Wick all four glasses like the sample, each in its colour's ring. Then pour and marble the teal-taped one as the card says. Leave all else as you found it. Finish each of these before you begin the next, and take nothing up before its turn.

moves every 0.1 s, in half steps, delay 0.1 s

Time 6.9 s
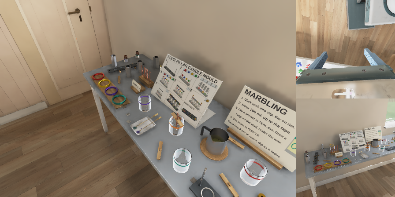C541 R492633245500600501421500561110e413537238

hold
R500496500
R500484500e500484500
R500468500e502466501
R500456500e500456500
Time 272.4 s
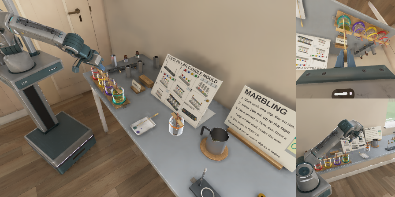C541 R434623453527582550412500547008e334552438

hold
R500500500
hold
hold
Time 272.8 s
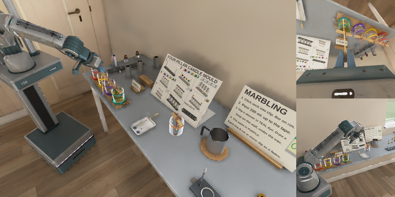C541 R434624453527583550412500547008e334552438

hold
R513506523507500498500
R527514544513500493500
R537520559517500491500
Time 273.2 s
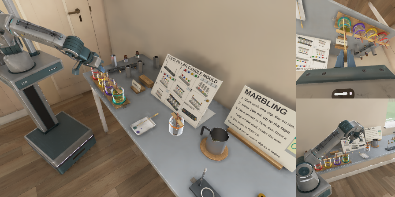C541 R435624456528581552412500547008e335554437

R538522562519500489500
R533530556515500491500
R523540543
R512546527500500500500
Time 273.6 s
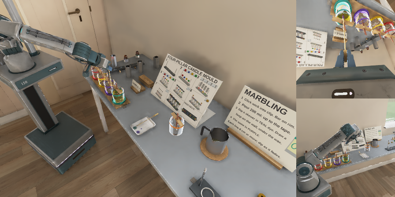C541 R442630468532573561412500547008e340561436

R505550516496500502500
R501554511492500504500
R503554510492500504500
R504548511492500504500
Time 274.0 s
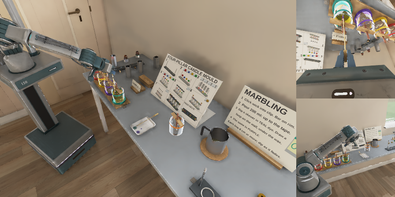C541 R444641471531575558412500547008e344565437

R502542507
R498526499496500502500
R496512489
R501502486
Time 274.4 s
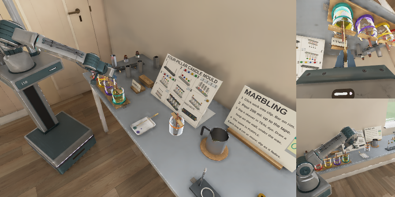C541 R444648472529578556412500547008e346567438

R505500486
R509494492
R509490495
R508484496
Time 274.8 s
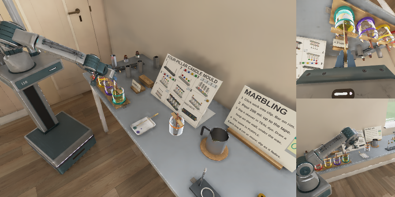C541 R445648470529578556412500547008e347568438

R507484498
R503482500
R498482499
R494482501
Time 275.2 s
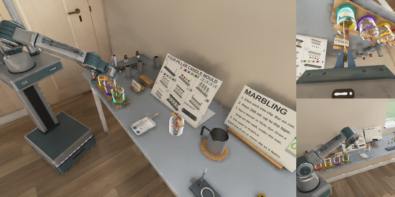C541 R446644470529578556412500547008e347566439

R492484501
R489488504
R486492505
R487498507
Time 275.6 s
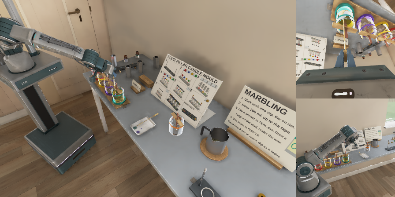C541 R444642470529578555412500547008e344563439

R487506507
R491512508
R495514506
R498516506
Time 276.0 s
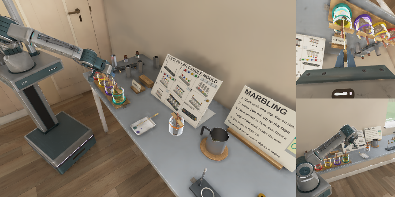C541 R442643471530578555412500547008e344563438

R501516506
R505510506
R508506506
R506502505
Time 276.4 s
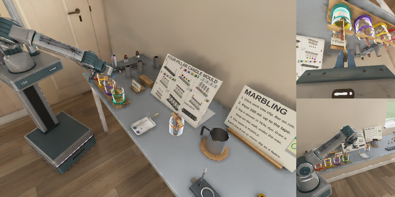C541 R443646473529578556412500547008e345564439

hold
hold
hold
R502480491504500498500
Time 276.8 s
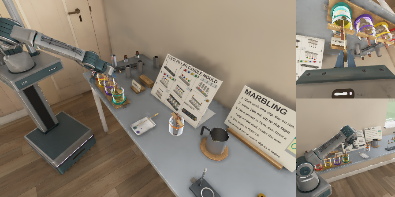C541 R443646473529578555412500547008e345564439

R502458484509500495500
R499444482511500493500
R499440484509500495500
R500434490507500498500
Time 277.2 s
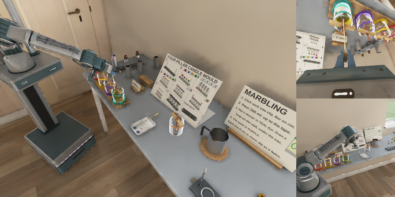C541 R443637470532574560412500547008e341563436

R496434492
R486456499491504505500
R478486506476506514500
R469518511459510527500
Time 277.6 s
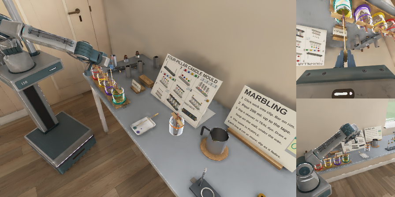C541 R442626469532576557413500549008e339554440

R463536509446516534500
R458540505439518539500
R458536503438518543500
R460534499439518546500
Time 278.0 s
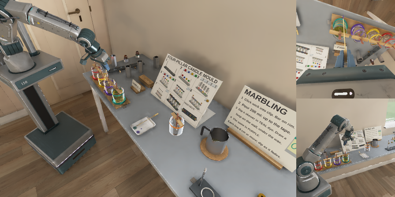C541 R434634471514597522419499558008e346542462

R462534501440518547500
R459534504442518549500
R456532504445518551500
R458530505449516549500
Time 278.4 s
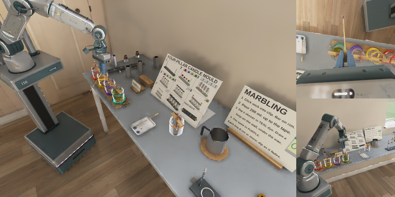C541 R425641471481596481427500568008e359547482

R461530508454514546500
R470524510469510534500
R479516507481506521500
R488506503493504509500
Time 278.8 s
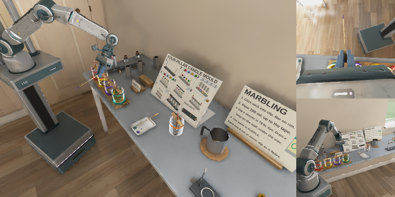C541 R418646473454579459434500575008e368559492

R494502501498502503500
hold
hold
hold
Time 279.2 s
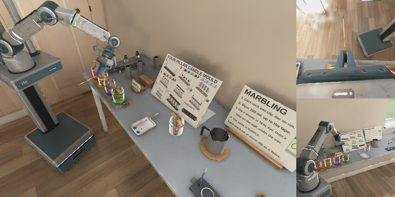C541 R417646473451577458435500576008e369559492

hold
B502500500
R500500500 B508500499
B517500498
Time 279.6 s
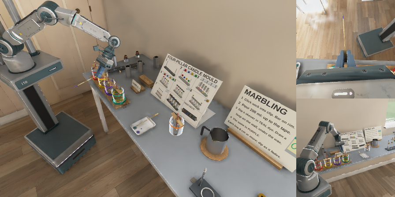C541 R417646473451577458435500576008e370559491

B527500497
B536500496
B544500495
B551500494
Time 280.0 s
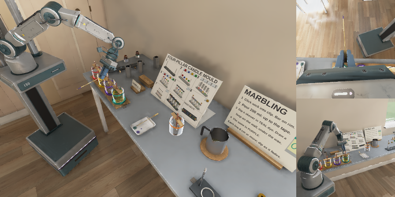C541 R427646465451577458435500576008e381559483

B557499493
B562499493
B567499494
B570500495
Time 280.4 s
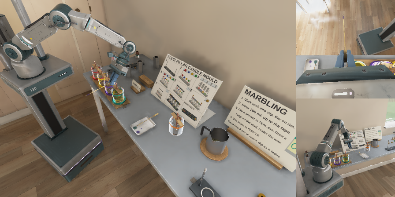C541 R446646447450577459437500577008e401559466

B572500494
B572499493
B572499492
B570499493
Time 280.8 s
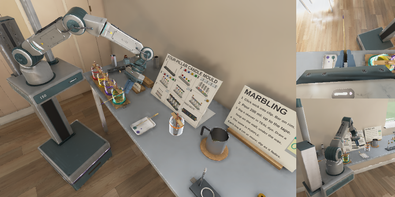C541 R470647427449577460438500579008e425559445

B567500495
B562500495
B557500495
B551500494
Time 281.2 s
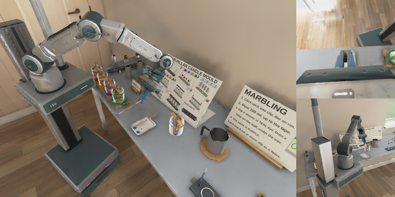C541 R491647408449577461439500580008e446559428

B544500495
B536500496
B527500497
B518500498
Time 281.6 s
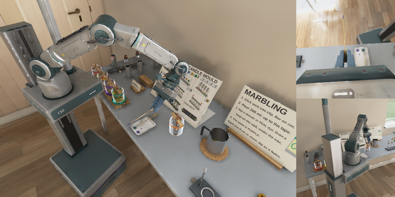C541 R504647395448577462441500580008e458559417

B509500499
hold
hold
hold
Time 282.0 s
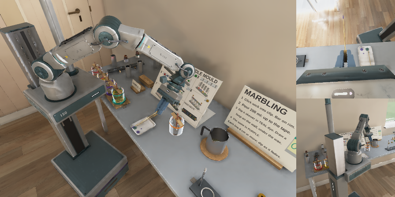C541 R506647392448577462441500581008e460559415

hold
R504514518
R507532541
R509552563
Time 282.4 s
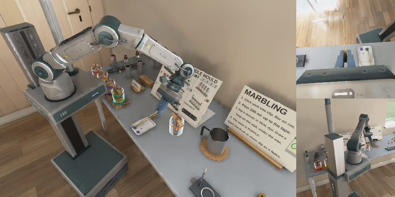C541 R507648395448577462441500581008e461561417

R511564577
R512574585
R513580584
R511586577
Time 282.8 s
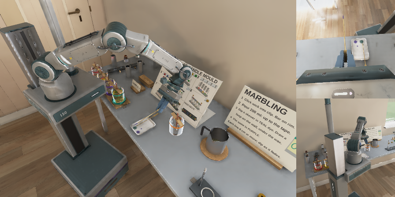C541 R509662411448576462441500581008e466572425

R510586566
R506578548
R504564528
R501544511
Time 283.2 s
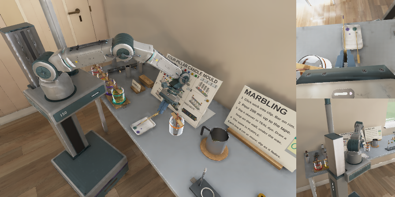C541 R511679423448576462441500581008e470586432

R500526503
R500512500
hold
hold
